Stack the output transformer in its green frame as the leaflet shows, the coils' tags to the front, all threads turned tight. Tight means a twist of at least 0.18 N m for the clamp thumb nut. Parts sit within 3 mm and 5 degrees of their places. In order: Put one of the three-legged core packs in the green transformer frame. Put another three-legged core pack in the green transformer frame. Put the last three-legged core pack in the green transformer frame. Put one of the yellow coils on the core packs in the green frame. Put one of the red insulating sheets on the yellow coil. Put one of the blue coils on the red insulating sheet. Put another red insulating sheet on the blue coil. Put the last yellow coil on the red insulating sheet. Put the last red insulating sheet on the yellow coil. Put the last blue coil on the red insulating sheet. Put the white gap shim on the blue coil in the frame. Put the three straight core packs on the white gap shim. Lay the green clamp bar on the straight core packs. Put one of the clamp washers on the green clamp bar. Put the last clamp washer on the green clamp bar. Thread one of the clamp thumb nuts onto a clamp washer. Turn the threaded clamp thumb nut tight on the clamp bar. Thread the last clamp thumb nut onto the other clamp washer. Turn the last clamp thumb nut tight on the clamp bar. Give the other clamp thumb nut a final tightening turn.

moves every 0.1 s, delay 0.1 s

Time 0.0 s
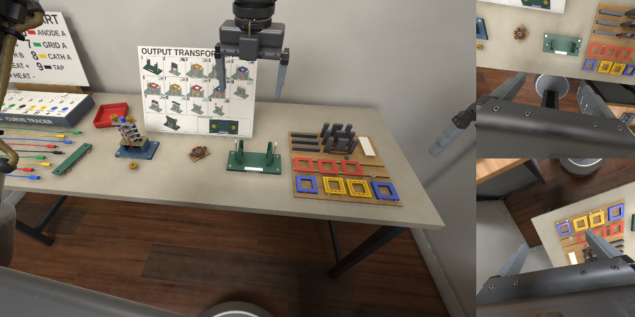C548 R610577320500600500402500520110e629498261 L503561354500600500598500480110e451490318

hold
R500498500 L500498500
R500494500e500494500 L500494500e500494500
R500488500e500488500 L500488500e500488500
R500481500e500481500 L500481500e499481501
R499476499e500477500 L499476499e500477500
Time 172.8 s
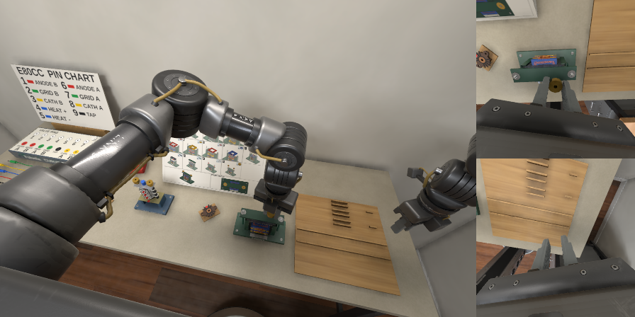C548 R608639310500600500598500522022e644545268 L527651327500600500590500456025e475558334

L510507500500499499500
hold
hold
hold
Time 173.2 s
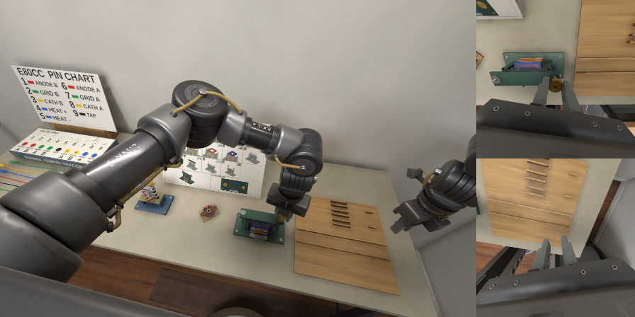C548 R608639310500600500598500522022e644546268 L532655326500600500590500457025e477560333

hold
L500501500500500501500
L499502500499500501500
L499504500
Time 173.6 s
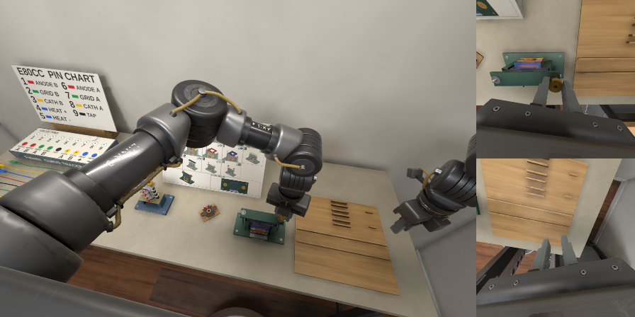C548 R608639310500600500598500522022e644546268 L532655327500600500590500457025e477561333

L499505500
L500505500
L500504500
L500503500
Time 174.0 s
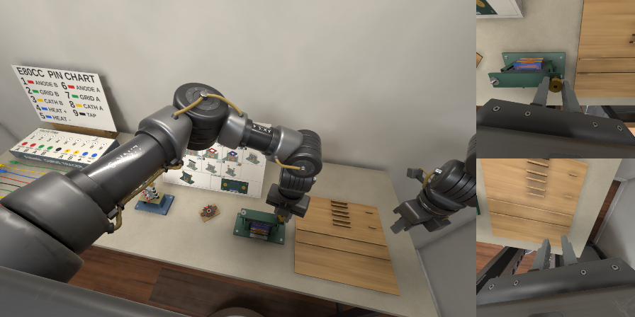C548 R608639310500600500598500522022e644545268 L532657326499600499590500457025e478562332

hold
hold
R500500500
hold
L500501500500513500500
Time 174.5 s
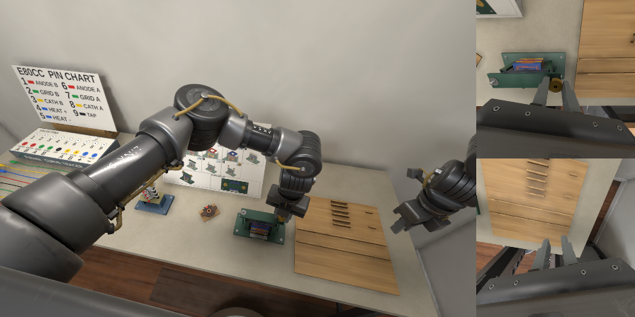C548 R608639309500600500598500522022e644546268 L532657327499600499590500457025e478562332

L500501500500537500500
L500501500500557500500e508482497
L500501500500566500500
L500501500500568500500
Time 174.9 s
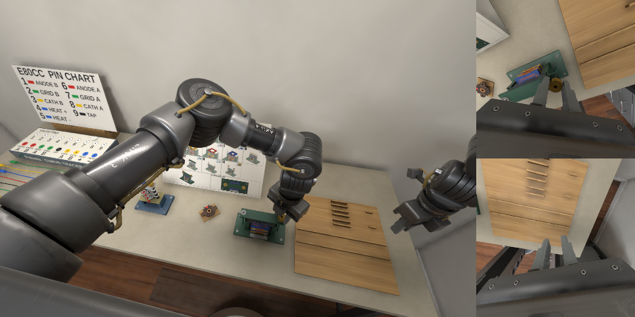C548 R608640310500600500598500522022e644546268 L532657327499600499548500413025e480557332

L500501500500568500500e507488497
L500501500500568500500e505495499
L500501500500568500500e503497499
L500501500500568500500e501500500
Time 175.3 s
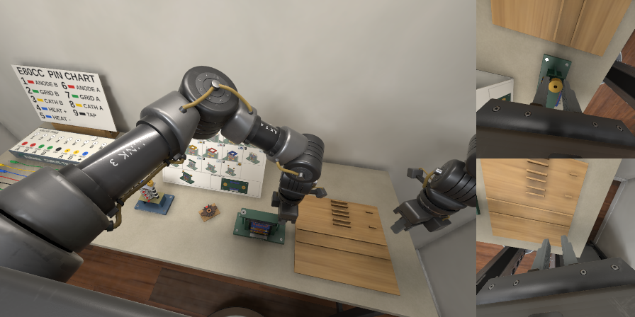C548 R608639310500600500598500522022e644545268 L532657326499600500462500408025e482553331

L500501500500568500500e500503501
L500501500500567500500e499502501
Re501500500 L500501500500567500500e498500501
L500501500500568500500e499501501
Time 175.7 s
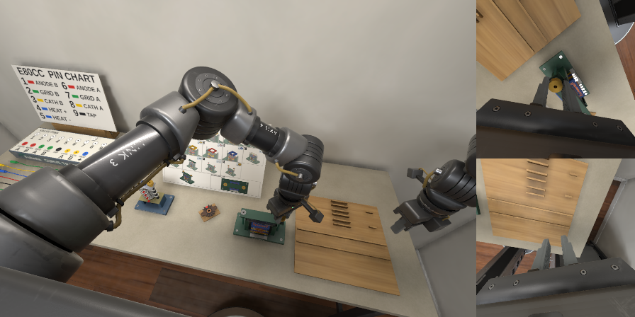C548 R608639309500600500598500522022e644546268 L532657326499600501404500472025e482553331

L500501501500568500500e498501501
L500501501500568500500e499500501
L500501501500568500500e499500501
L500501501500568500500e500499501
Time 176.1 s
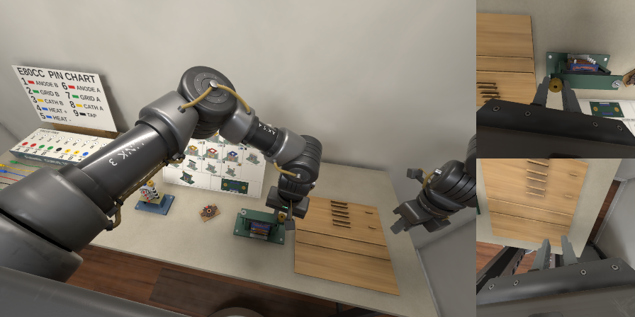C548 R608639310500600500598500522022e644546268 L532657326500600501418500557025e481554331

L500501501500569500500e499500501
L500501501500568500500e498502501
L500501501500568500500e500500501
L501501501500567500500e501500500
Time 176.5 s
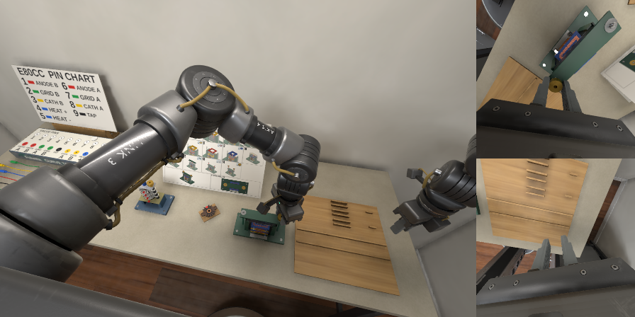C548 R608639309500600500598500522022e644546268 L531657326501600500495500600025e480553332

Re499497501 L501501500500567500500e500501499
L501501500500568500500e501502500
L501501500500568500500e502500499
L501501500500568500500e502501499
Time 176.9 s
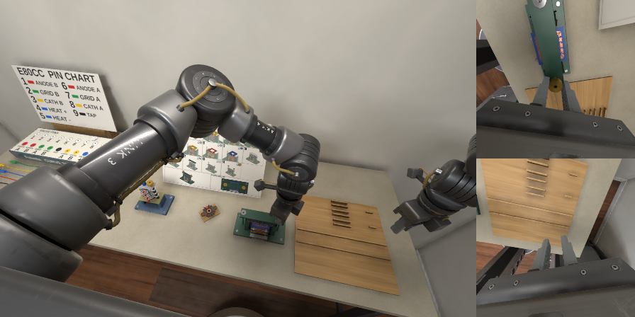C548 R608639309500600500598500522022e644545268 L532657326501600499574500567025e481553331

L501501500500568500500
L501501500500555500500
L500501500500531500500
hold
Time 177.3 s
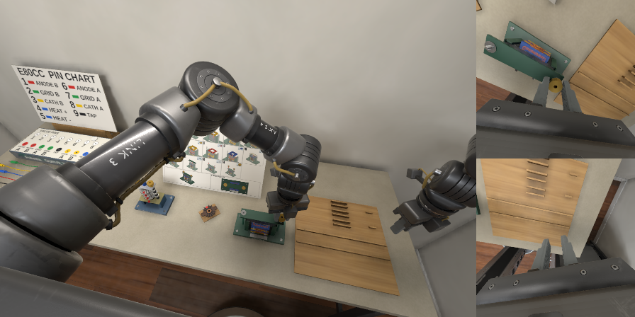C548 R608640310500600500598500522022e644545269 L532658327500600499600500502025e482551330

hold
hold
L500501500500500500510
L500501500500500500507
hold
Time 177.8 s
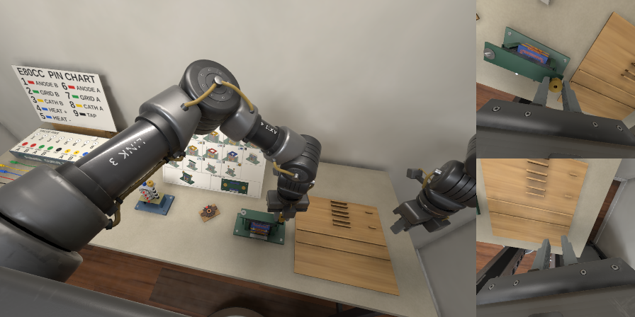C548 R608640309500600500598500522022e644545269 L532658327500600499600500501027e483551330

hold
L500499500500486500500
L500498499501463500500
L500499499501444500500
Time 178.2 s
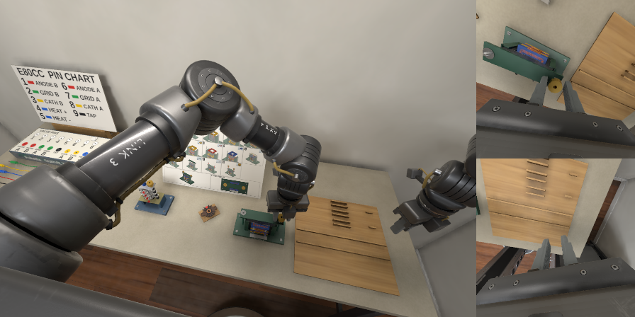C548 R608640309500600500598500522022e644545268 L532658326500600499599500512032e481552331

L499499500501436501500
L499500500500433500500
L500500500500434500500
L500500500500434500500
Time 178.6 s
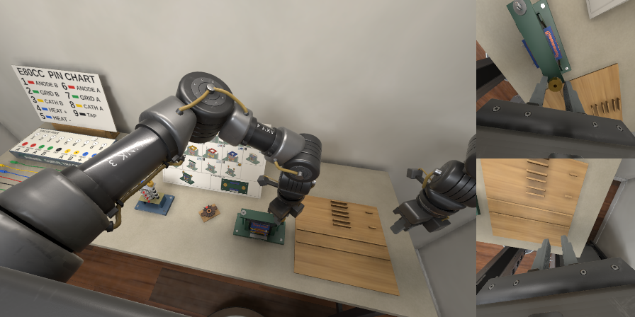C548 R608640309500600500598500522022e644545268 L532657326500600500558500582032e478559332

L500500500500434500500
L499500500500434500500
L500500500500434500500e499508500
L500500500500434500500e500501500
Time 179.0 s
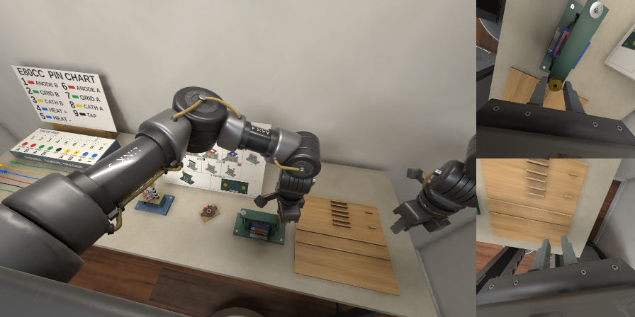C548 R608640309500600500598500522022e644545268 L532657326500600500475500597032e476565333

L500500500500434500500e501499500
L500500499500433500500e501500500
L500500499500434500500e500499500
L500500500500434500500e500499500
